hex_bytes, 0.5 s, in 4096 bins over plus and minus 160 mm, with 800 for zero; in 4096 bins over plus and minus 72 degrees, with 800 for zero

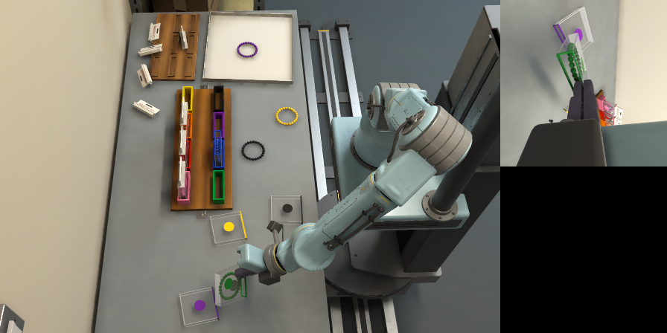R -15 1169 453, -74 67 -3, -67 -74 -3, 1. Base. Camera 1281, 0 85 53, 100 0 0

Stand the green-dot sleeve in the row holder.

4169A78189867FF804FFF800800800
